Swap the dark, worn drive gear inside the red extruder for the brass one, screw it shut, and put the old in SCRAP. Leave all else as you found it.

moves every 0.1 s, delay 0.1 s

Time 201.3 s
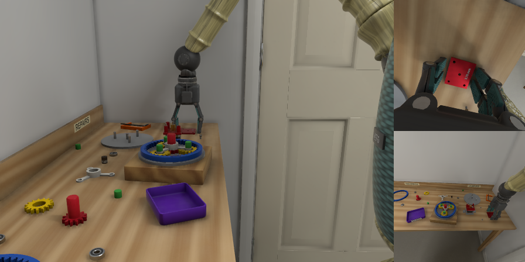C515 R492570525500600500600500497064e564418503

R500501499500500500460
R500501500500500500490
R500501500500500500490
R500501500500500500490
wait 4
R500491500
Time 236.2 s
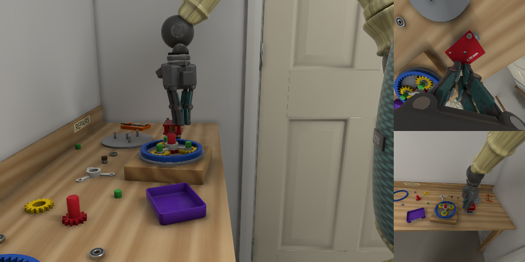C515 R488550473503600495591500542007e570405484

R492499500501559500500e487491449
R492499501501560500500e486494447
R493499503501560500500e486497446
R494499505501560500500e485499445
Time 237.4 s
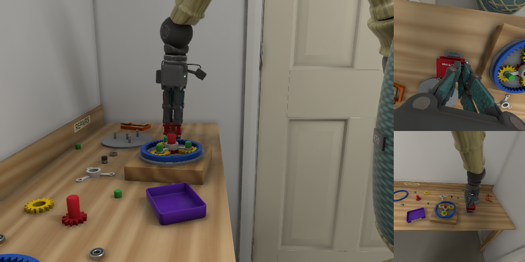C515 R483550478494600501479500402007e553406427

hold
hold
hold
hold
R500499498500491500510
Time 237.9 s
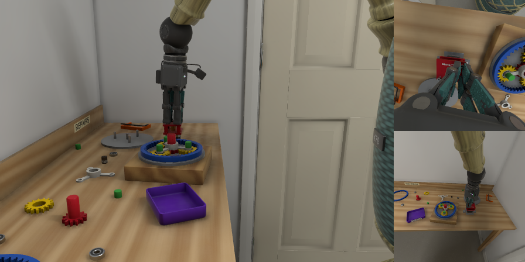C515 R483550478494600501479500402007e552406426

R500499497500480500507
R501499495500463499500
R501500493500448499500e515490546
R502500493500442500500e518490554
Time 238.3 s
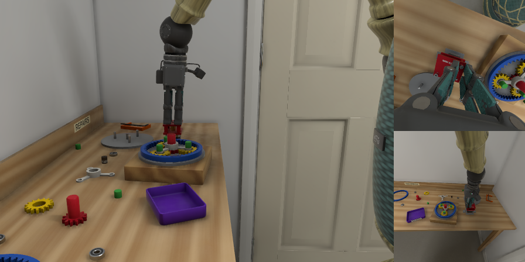C515 R483550477495600499509500400014e555404433

R504499494500440501500e518493555
R506499494500440500500e516496553
R507500495500440500500e515500552
R507500497500440500500e514504552
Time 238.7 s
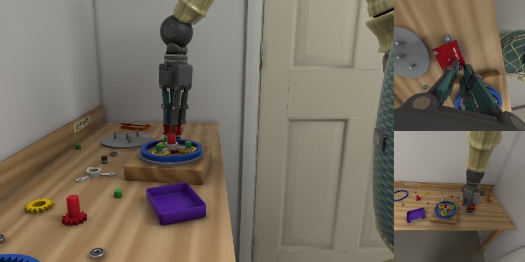C515 R485550474497600496583500444014e562401456

R508500499500441499500e514507552
R508500500500441499500e513509551
R507500502500440500500
R506500504500440500500
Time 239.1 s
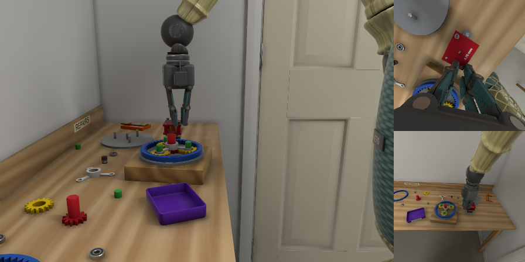C515 R488550473502600495596500529014e568403478

R506500505500441499500e511518548
R504500506500441499500e511521549
R502500507500440500500e510522547
R501500508500440500500e509523543
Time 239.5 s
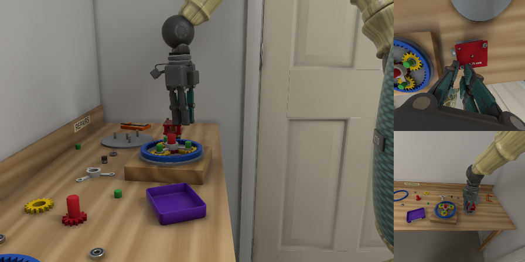C515 R490550476505600499526500597014e574413503

R500500507500440500500e508525540
R498500507500441500500e507526537
R497500506500445500500e505525532
R497500503501465500500e502516519
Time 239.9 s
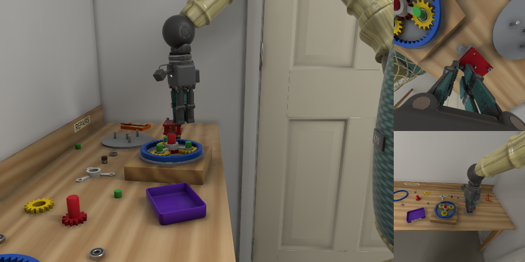C515 R490550479504600502450500587014e577421516

R499500501501487500500
hold
hold
R501500499499509500486
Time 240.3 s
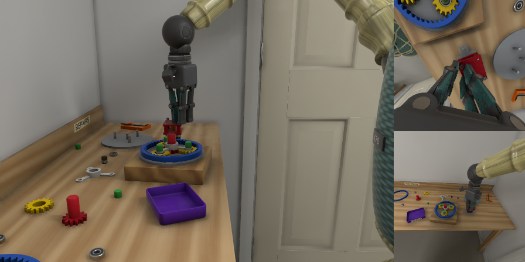C515 R490550480503600504426500567014e578425521

R502500497499520500500
R502499495500537500500
R502499492500552500500e494477468
R501499491500559500500e493476463
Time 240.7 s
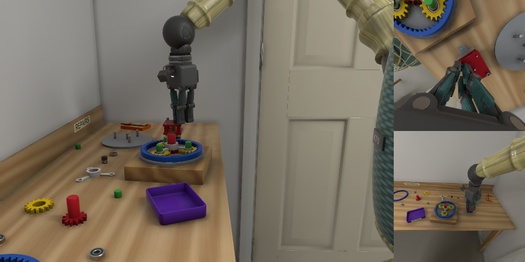C515 R490550479504600502449500586007e577421516

R500499491500560500500e492476460
R498499491500560500500
R496499492500560500500
R494499493500560500500e489480453
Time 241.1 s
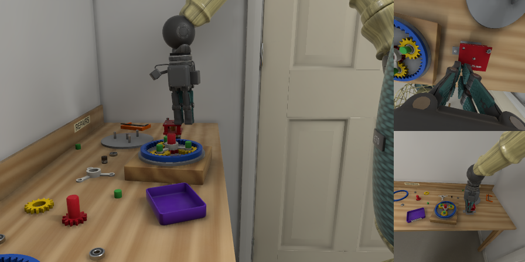C515 R491550476505600498534500594007e573411500

R493499494500560500500e489483453
R492499496500560500500e488485451
R492499498501560500500e487488449
R491499500501560500500e487490447
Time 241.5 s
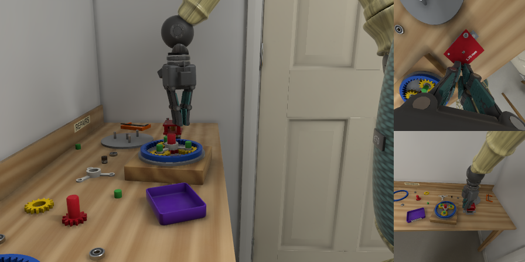C515 R488550473501600494598500521007e567403475

R492499502501560500500e486493446
R493499503501560500500e486496445
R494499505502560500500e485499444
R495499506502559499500
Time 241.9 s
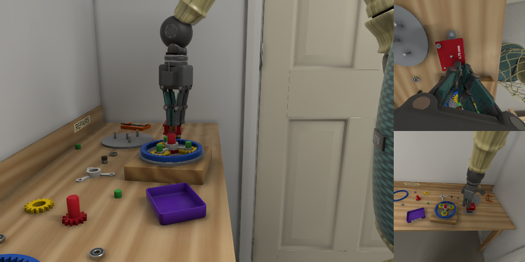C515 R485550474497600494584499445007e562401459

R497499507501559499500
R498499508501560500500
R500499507502555500500e483513444
R501499504502534499500
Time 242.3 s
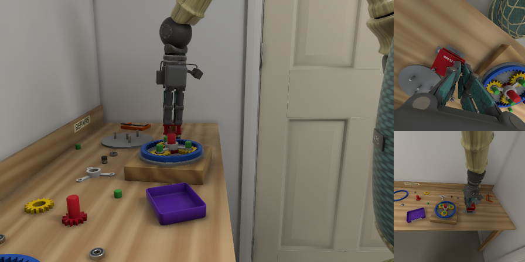C515 R483551477494600498510498400007e555403436

R501499501501512499500
hold
R501499500500500500500
hold
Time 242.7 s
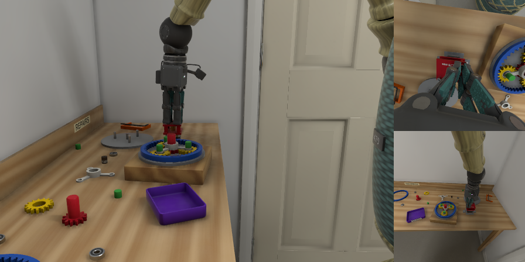C515 R483551478495600501479500402007e552406427

R500499499500498500510
R500499498500491500507
R500499497500481500500
R501500495500464499500
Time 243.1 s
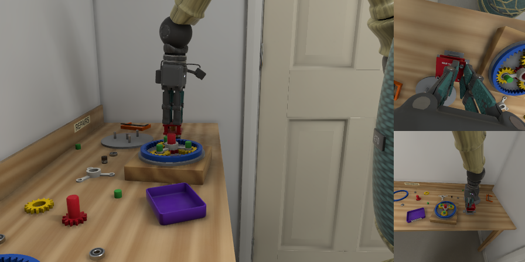C515 R483550477494600500493500400014e554405430

R502500494500449499500
R502500493500441500500e517491555
R504499493500440500500e518493558
R506500494499440500500e517497556
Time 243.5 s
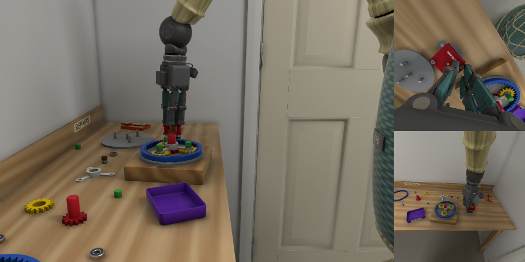C515 R484550475496600497560500420014e558402445

R507500496499440500500e515501553
R507500497500440500500e514504552
R508499499500441500500e514506551
R508500501500441500500e513510551
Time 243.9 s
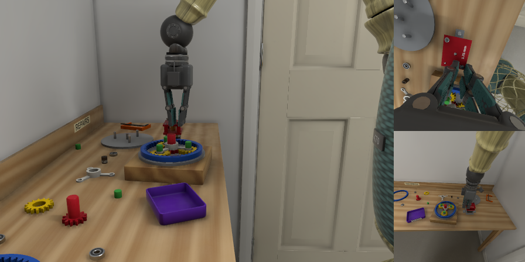C515 R487550473500600495600500508014e567402473

R507500502500440500500e512513550
R506500504500440500500e511515549
R506500505500440499500e511518548
R505500506500441499500e510521547
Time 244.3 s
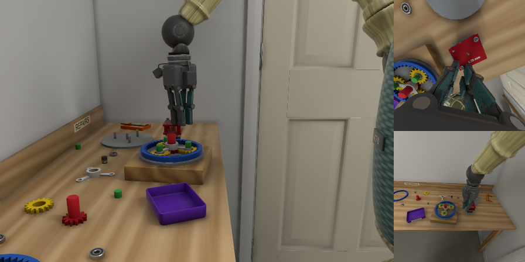C515 R490550475504600497565500576014e571406489

R502500507500441500500e510522545
R501500508500441500500e509523542
R500500507500440500500e508525540
R497500507500440500500e507526537
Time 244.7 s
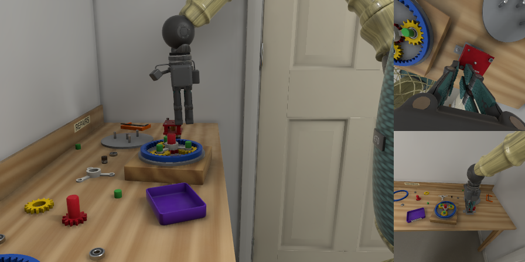C515 R491550478505600501482500598014e575416509

R496500506500444500500e505525532
R498500503500465500500e503516519
hold
R500499499501498500500
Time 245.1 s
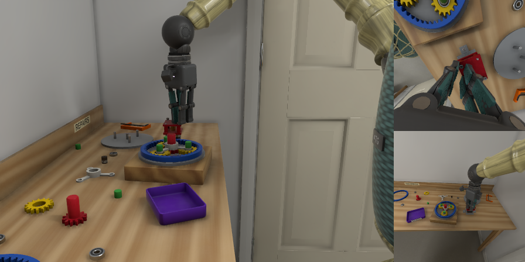C515 R489550480504600503426500567014e578426522

hold
R500500500500502500486
R501501499500509500500
R502500497500519500500
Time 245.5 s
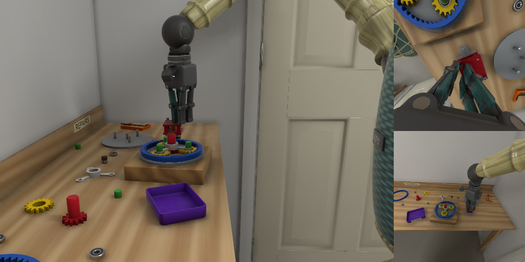C515 R489550480504600504427500569008e577425521

R503500495500536500500e497485482
R503500493500552500500e495479472
R502500492500559500500e493476464
R500500491500560500500e492476460
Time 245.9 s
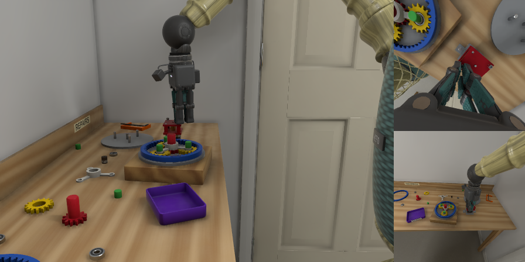C515 R491550477505600501490500600007e575416509

R498500492500560500500e490477457
R496500492500560500500e489478455
R495500493500560500500e489480453
R494501494500560500500e488483451
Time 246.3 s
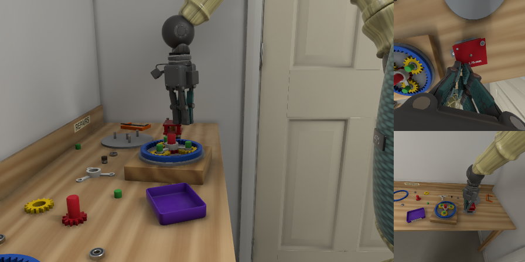C515 R490550475504600497563500577007e572409496

R493501496500560500500e487486451
R492501498500560500500e486488449
R492501500501559500500e486491449
R492501501501559500500e485494448
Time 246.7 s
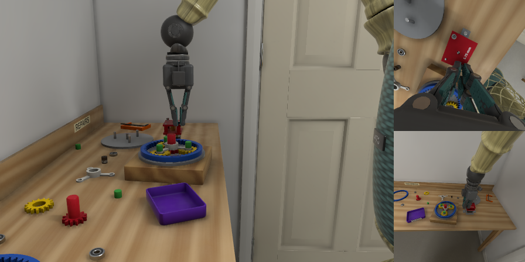C515 R487550473500600494600500498007e567403475

R492501503501559500500e485497447
R493501505501560500500e484500446
R495501506501560500500e483503445
R496501507501560500500e482506444
